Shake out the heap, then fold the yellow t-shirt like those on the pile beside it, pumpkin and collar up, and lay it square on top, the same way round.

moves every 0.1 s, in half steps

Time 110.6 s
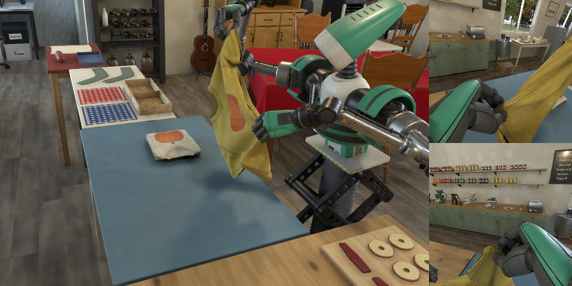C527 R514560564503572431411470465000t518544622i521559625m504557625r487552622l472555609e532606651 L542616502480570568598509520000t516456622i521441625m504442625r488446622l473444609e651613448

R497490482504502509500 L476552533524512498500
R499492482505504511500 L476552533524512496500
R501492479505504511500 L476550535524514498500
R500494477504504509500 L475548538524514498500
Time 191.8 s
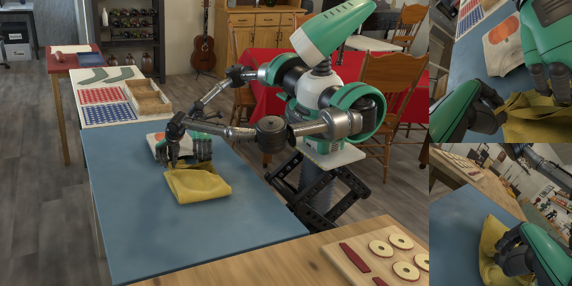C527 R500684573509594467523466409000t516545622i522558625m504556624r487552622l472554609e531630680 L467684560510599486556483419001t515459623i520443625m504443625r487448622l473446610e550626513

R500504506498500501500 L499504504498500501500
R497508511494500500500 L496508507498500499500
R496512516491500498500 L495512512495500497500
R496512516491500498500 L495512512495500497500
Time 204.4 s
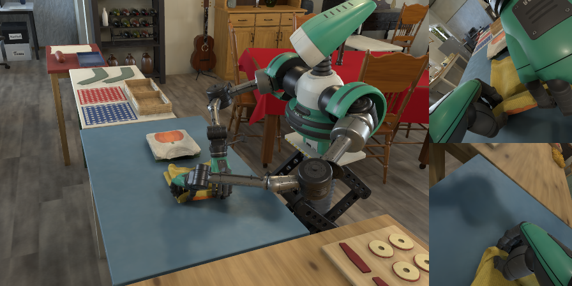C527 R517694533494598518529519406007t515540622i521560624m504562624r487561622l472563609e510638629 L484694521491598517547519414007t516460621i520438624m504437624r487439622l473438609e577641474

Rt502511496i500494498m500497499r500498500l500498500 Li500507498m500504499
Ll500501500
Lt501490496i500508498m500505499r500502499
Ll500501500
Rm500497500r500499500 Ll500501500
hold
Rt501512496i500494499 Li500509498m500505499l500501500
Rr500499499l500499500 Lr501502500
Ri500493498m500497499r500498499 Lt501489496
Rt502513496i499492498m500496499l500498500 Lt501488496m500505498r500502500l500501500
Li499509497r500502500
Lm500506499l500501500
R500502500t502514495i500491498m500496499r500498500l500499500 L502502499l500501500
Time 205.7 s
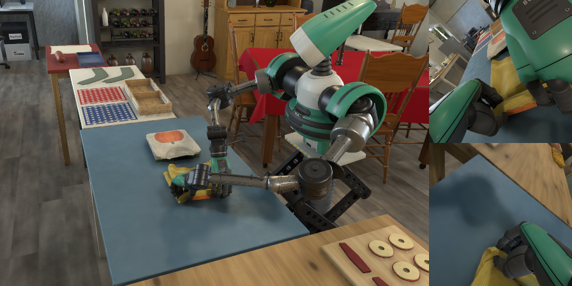C527 R517694532494598518529519406006t515540623i520560625m504561625r487559621l472560609e510638629 L483694521491598517547519414006t516460622i521439625m504438625r487442622l473441609e577641474

R501494502i500491497 L500494500t501487495r500502499
R499482504m500495499r501497500l500498500 L498482501i500510497m501506498l500501500
R497468505t502515494i500490496 L497470503
R497456505i500490497 L497458505r500502500
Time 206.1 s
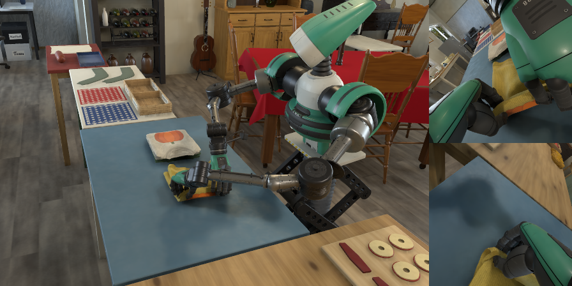C527 R516691533494598518529519406005t516540623i521560625m504560625r488557622l472558609e510637630 L483691521492598517547519414005t516460622i521440625m504440625r487443622l473442609e577639473

R499452504 L497452505t501486495
R499450504 L497450505i500510497l500501500
R499450504m500495498r500498500 L497450503498500501500
R499450504499498498500 L498450501m500506498r500502499
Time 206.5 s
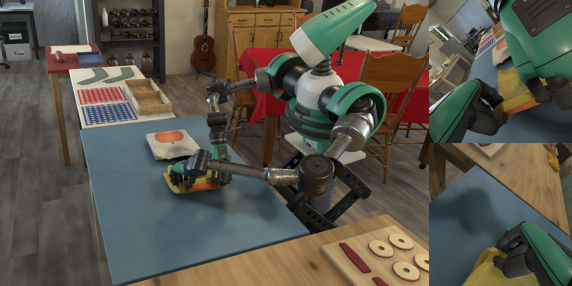C527 R516681534494598518529519406004t516540623i521560625m504560625r488556622l472557609e509633631 L483681522491598516547518413005t516460623i521440625m504440625r487444622l473443609e576636472

R499448502498498499500 L498448501498502499500i499511496
R500448500l500499500 L500450500t501485494l500501500e492472494
R500450500498500499500 L500450500498502499500
R500454500498498499500 L500452500
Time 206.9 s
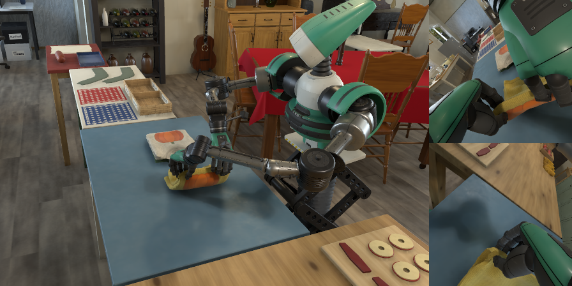C527 R516671534495599516530517406004t516540623i521560625m503559625r488555622l472557609e507630632 L483671522492599515546517413005t516460623i521440625m504440625r487444622l473444609e575631471

R498458501e496478501 L500458500
R499466502 L500466500498502499500
R501480502 L500478500
L501490502500500500500
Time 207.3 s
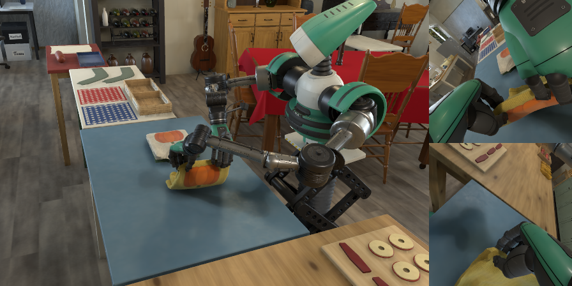C527 R516664535495599515531516406004t516540623i521560625m503559625r488555622l472556609e507626632 L482664522493599513545515412005t516460623i521440625m504440625r487444622l473444609e574627471

Rt501516494 L500500500
hold
Rm501495498
Ri499489496
hold
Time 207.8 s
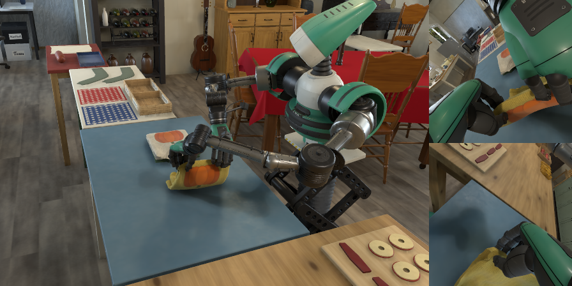C527 R515664535495599516531516406004t516540623i521560625m504559625r488555622l472556609e507626631 L482664522493599514545516412005t516460623i521440625m504440625r487444622l473444609e574627471

R500494500498500501500 L500494500
R500484500 L500484500
R500470500498500499500 L500470500498500499500
R502458499496500499500 L500460500
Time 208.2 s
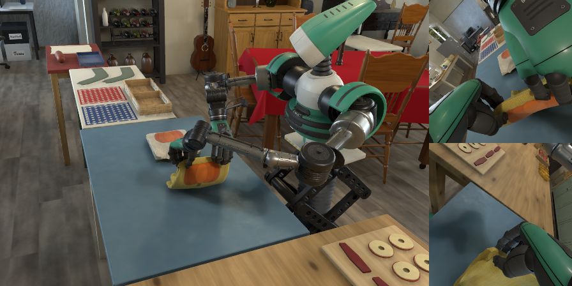C527 R515661534495599514531515406004t516540623i521560625m504559625r488555622l472556609e507626632 L482661522493599513545515412005t516460623i521440625m504440625r487444622l473444609e574626471

R500452500496500499500 L499452498496500499500
R500450500496500499500 L499450498495500497500
R500450500 L499450498495500497500
R500452500498500499500 L500452500
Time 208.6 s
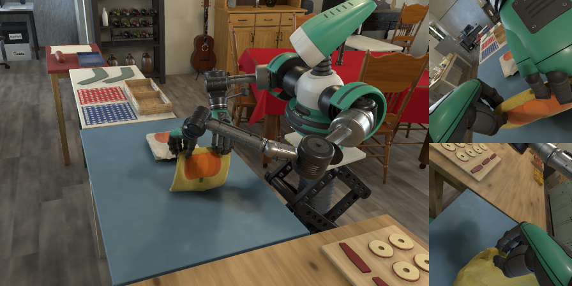C527 R515650534496599511531512406004t516541623i521560625m504559625r488555622l472556609e506622632 L482650521495599510546511412005t516460623i521440625m504440625r487444622l473444609e572621471

R500450500495500497500 L500450500498500499500e490468503
R499450498 L499450498495500497500
R500450500496500499500 L499450498
R500450500496500499500e498476499 L500450500496500499500
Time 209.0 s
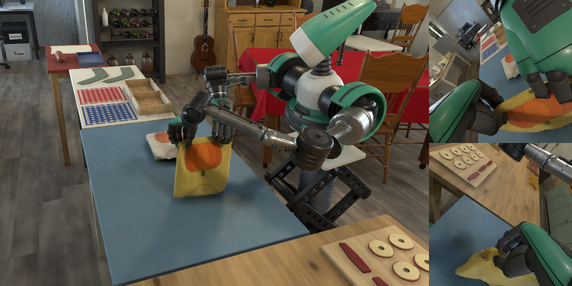C527 R515640534497600508531508405004t516541623i521560625m504559625r488555622l472556609e506619631 L482640521496600508546509412005t516460623i521440625m504441625r487444622l473444609e570615472

R502450499496500499500 L500450500496500499500
R499450498496500499500 L500450500495500497500
R502450499495500497500 L499452498
R500450500 L499450498498500499500
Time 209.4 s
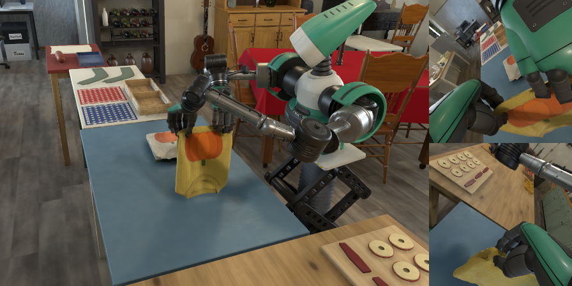C527 R515630534499600505531505405004t516541623i521560625m504559625r488555622l472556609e505615630 L482630521497600505546506411005t516460623i521440625m504441625r487444622l473444609e568610474

R500456500498500499500 L499456498498502499500
R500464500 L500464500496502499500
R500478500498500499500 L500478500498500499500
R500490500
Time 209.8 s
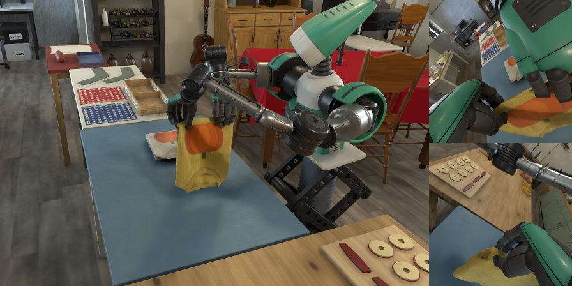C527 R515623534499600503531503405004t516541623i521560625m504559625r488555622l472556609e505612629 L482624520498600503546504411005t516460623i521440625m504441625r487444622l473444609e566606476

hold
hold
hold
hold
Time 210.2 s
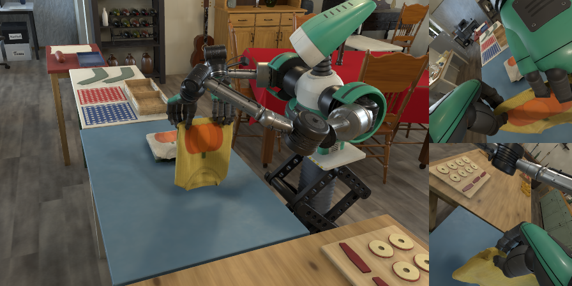C527 R515623534499600503531503405004t516541623i521560625m504559625r488555622l472556609e505612629 L482624520498600503546504411005t516460623i521440625m504441625r487444622l473444609e566606476

B500496500
B500488500
B500477500
R498498509498500501500 B500466500
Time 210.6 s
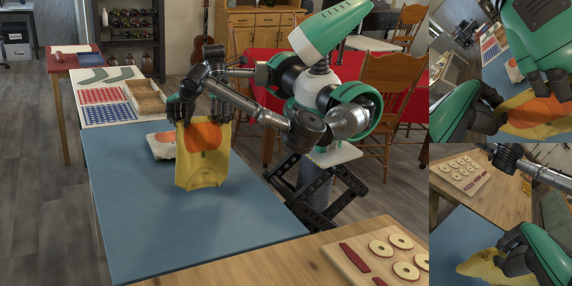C527 R513623538499600504531504405004t516541623i521560625m504559625r488555622l472556609e503612633 L480624525498600504546504411005t516460623i521440625m504441625r487444622l473444609e564606480

B500456501
B499449501
L499498504 B499443501
B500439500
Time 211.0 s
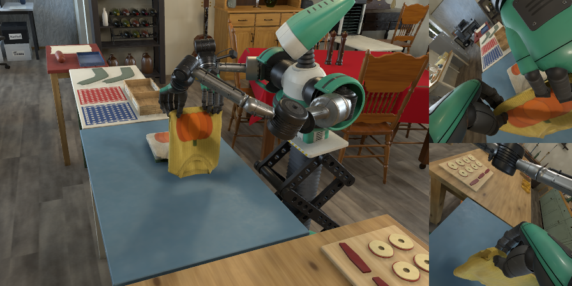C527 R505623559499600503532503405004t516541623i521560625m504559625r488555622l472556609e496612652 L472624546498600504546504411005t516460623i521440625m504441625r487444622l473444609e557606499

B500437501
B499438500
B499441500
B500446500
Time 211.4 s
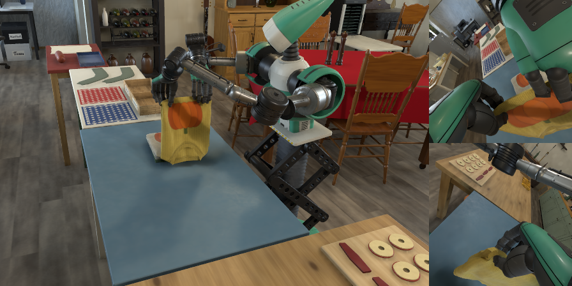C527 R496623580499600503532503405004t516541623i521560625m504559625r488555622l472556609e486612675 L463624567499600503546504411005t516460623i521440625m504441625r487444622l473444609e548606522

B500453501
B500462501
B500472500
B500483500
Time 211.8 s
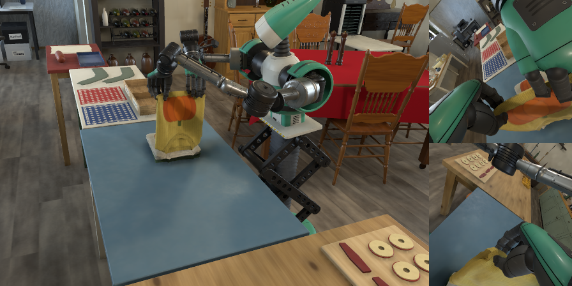C527 R490623596499600502532502405004t516541623i521560625m504559625r488555622l472556609e480612690 L457624583499600503546503411005t516460623i521440625m504441625r487444622l473444609e542606537

hold
hold
hold
hold
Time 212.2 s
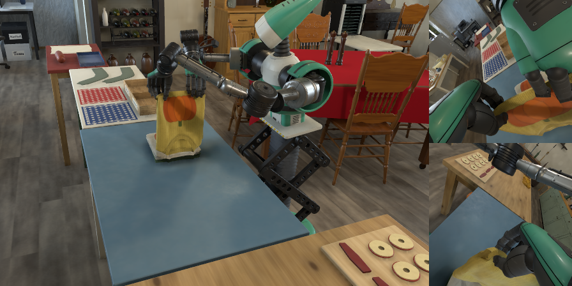C527 R490623596499600503532503405004t516541623i521560625m504559625r488555622l472556609e479612691 L457624582498600504546504411005t516460623i521440625m504441625r487444622l473444609e541606539

hold
hold
hold
hold
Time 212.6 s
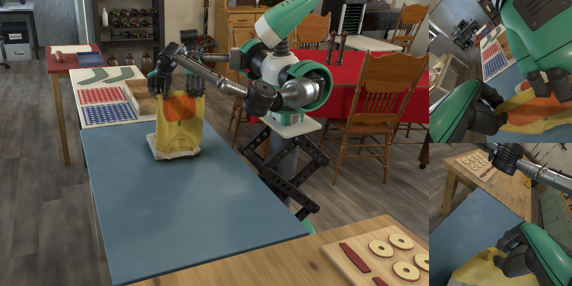C527 R490623596499600503532503405004t516541623i521560625m504559625r488555622l472556609e479612692 L457624583498600503546504411005t516460623i521440625m504441625r487444622l473444609e541606539

hold
hold
hold
hold
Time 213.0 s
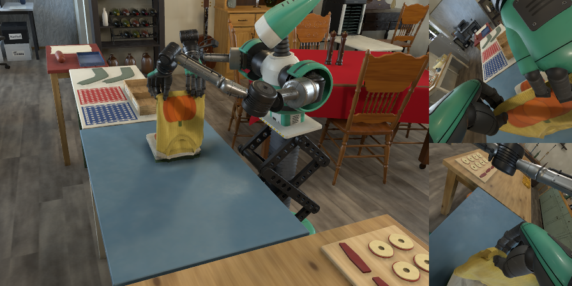C527 R490623596499600503532503405004t516541623i521560625m504559625r488555622l472556609e479612691 L457624583498600503546504411005t516460623i521440625m504441625r487444622l473444609e541606539

hold
hold
hold
hold
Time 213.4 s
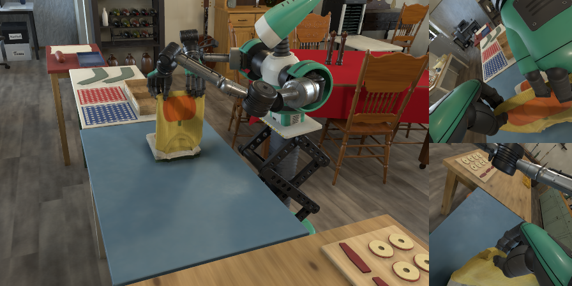C527 R490623596499600503532503405004t516541623i521560625m504559625r488555622l472556609e479612691 L457624583498600503546504411005t516460623i521440625m504441625r487444622l473444609e541606539

hold
hold
hold
hold
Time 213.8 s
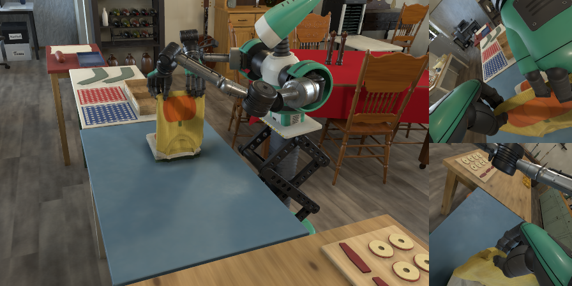C527 R490623596499600503532503405004t516541623i521560625m504559625r488555622l472556609e479612691 L457624583498600503546504411005t516460623i521440625m504441625r487444622l473444609e541606539

hold
hold
hold
hold
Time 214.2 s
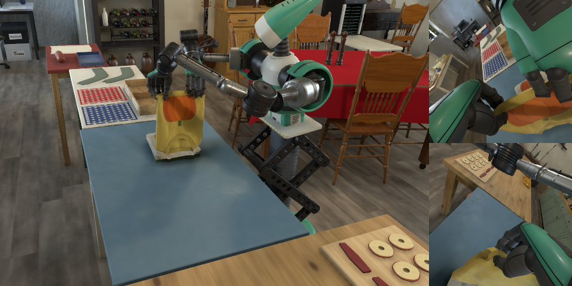C527 R490623596499600503532503405004t516541623i521560625m504559625r488555622l472556609e479612691 L457624583498600503546504411005t516460623i521440625m504441625r487444622l473444609e541606539

R505506495498500499500 L503506495498500499500
R508514490496502499500 L508512490495500497500
R511520485491502498500 L510520483491498496500
R511524485489502497500 L510522483490498494500
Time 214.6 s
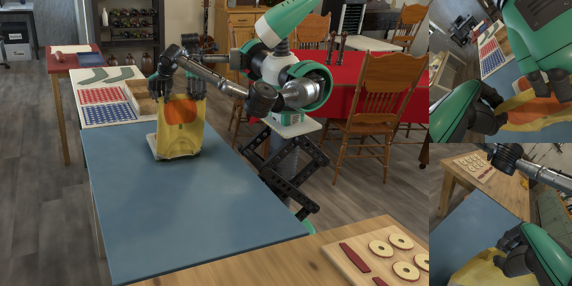C527 R491626594500600498531498405004t516541623i521560625m504560625r488555622l472556609e479614692 L458627580500600499547499412005t516460623i521440625m504441625r487444622l473444609e542606538

R511530485489502497500 L509528485490498494500
R507532488489502497500 L507530488490500494500
R505534495491502496500 L504534493491500496500
R502532501491500498500 L501532498491500496500
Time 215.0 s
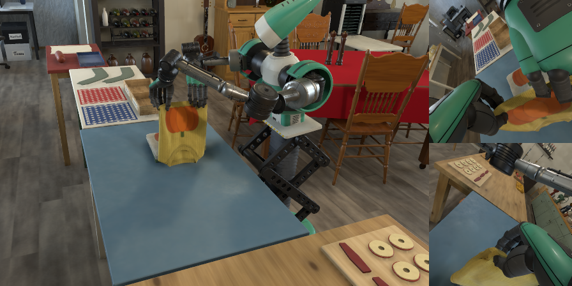C527 R492632591502600492529492405004t515541623i521560625m504560625r488555622l472556609e480620694 L459632578504600493547492412005t516460623i521441625m504441625r487445622l473444609e542608537

R497528511493500498500 L496528509493498496500
R491522521493500498500 L493520522495498497500
R489518530493500498500 L490518532496498499500
R486516535494500500500 L486516535496498499500
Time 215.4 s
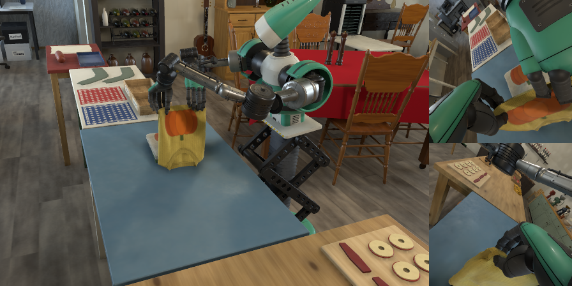C527 R491638595504599486529486405004t515541623i521560625m504560625r488555622l472556609e481625700 L458638582506599489548487413005t516461623i521441625m504441625r487445622l473444609e540609539

R487516537496500499500 L486514535
R486516535495500497500 L486514535498498499500
R488516534495500497500 L488516534e486496518
R486516535496500499500 L486516535498500499500
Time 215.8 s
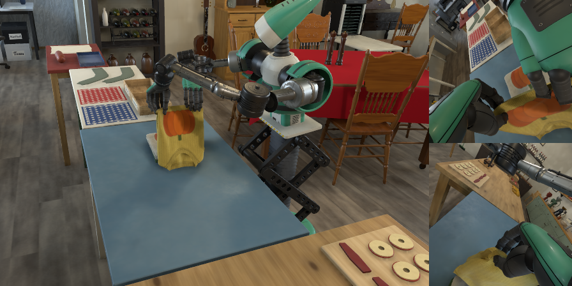C527 R488641602505598483529482406004t515541623i521560625m504560625r488555622l472556609e484628709 L455641589507599487549485414005t516461623i521441625m504441625r487445622l473444609e537609544

R488516534496500499500e515504542 L486514533
R486514535496500499500 L486514535498498501500
R486516535498500499500 L488516534498498501500
R488518534496500499500 L488518534498498499500r500502500
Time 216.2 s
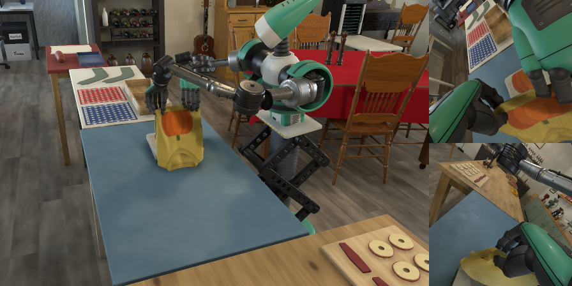C527 R485645609506598480529479407004t515541623i521560625m504560625r488555622l472556609e487629718 L452645596508599486549484415005t516461623i521441625m504441625r487445621l473444609e533609549

R488520532495500497500 L488518532
R486520533 L488518532498498499500
R488520532498500499500 L487520530
R490522532496500499500 L487522530
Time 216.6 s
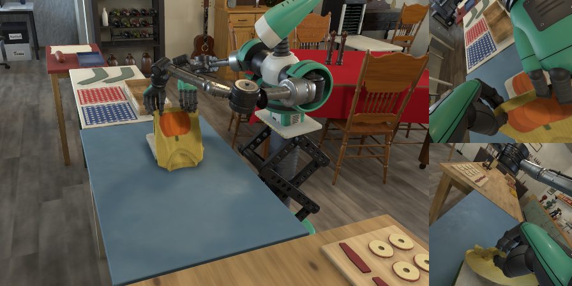C527 R483649616507597477529476407004t515541623i521560625m504560625r488555622l472556609e491631725 L449649602509598484550482415005t516461623i521441625m504441625r487446622l473444609e530610554

R489522530 L489522530498498501500
R487522530496500499500 L489522530
R487524530 L489522530498498499500
R489524530498500499500 L487522530
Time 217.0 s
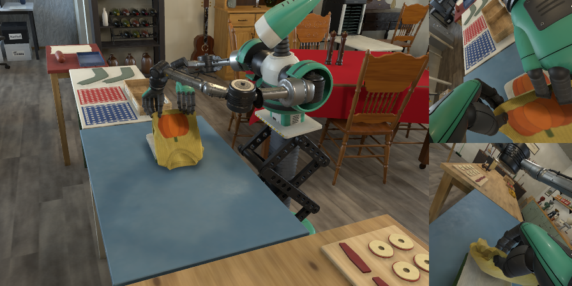C527 R480653621508596475528474408004t515541623i521560625m504560625r488555622l472556609e495631731 L447653608510598483551481416005t516461623i521441625m504441625r487446622l473444609e527612560

R489522530498500499500 L489522530498498501500
R489522528496500499500 L491522527498498501500
R492518523 L492518523
R494514518 L492512519500498500500
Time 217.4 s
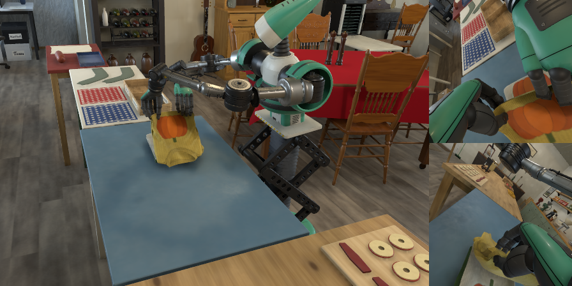C527 R478658627508596472528471409004t515541623i521560625m504560625r488555622l472556609e499632736 L445658613511598482552479417005t516461623i521441625m504441625r487446622l473444609e525613566

R497508511 L496506509
L499502504
L500500500500500500500
hold
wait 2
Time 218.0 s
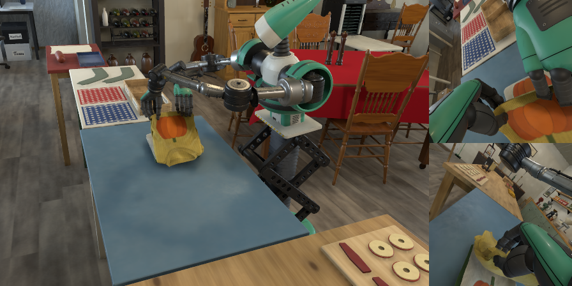C527 R478659628509596472528471409004t515541623i521560625m504560625r488555622l472556609e500631737 L444659614511598482552479417005t516461623i521441625m504441625r487446622l473444609e525614567

R498504507498500501500 L498504507
R495510514496500499500 L497510513
R493518520 L495516520e498494515
R492520525496500499500 L494518524502498501500e495490514
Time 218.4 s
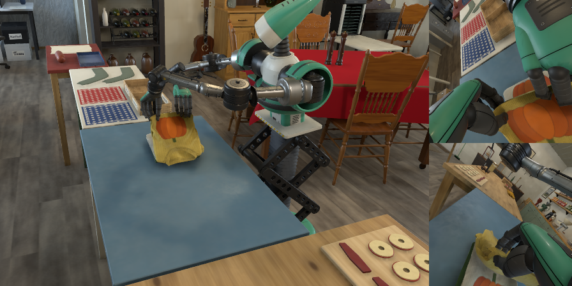C527 R477661631509595470528469409004t515541623i521560625m504560625r488555622l472556609e502631739 L444661617511598483552479417005t516461623i521441625m504441625r487446622l473444609e524614569

R493522527496500499500 L492520525e494498518
R493524527495500497500 L492524525502498501500e495508522
R491524527495500497500 L493524527502498501500
R491524527496500499500 L492522525502498501500
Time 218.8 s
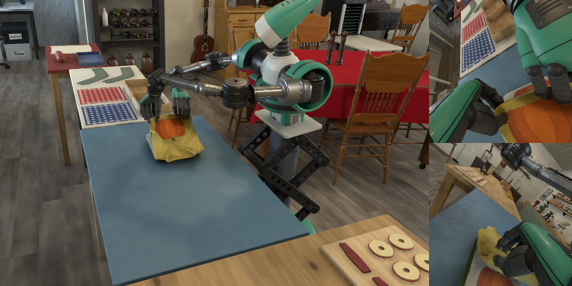C527 R475666636510594467528465410004t515541623i521560625m504560625r488555622l472556609e505630742 L442666623510598485554481418005t516461623i521441625m504441625r487446622l473444609e523614573

R493526527496500499500 L492524525502498501500
R493526527496500499500 L492526525503500503500
R490526525496500499500 L492526525505500503500
R490526525496500499500 L492524523505498503500
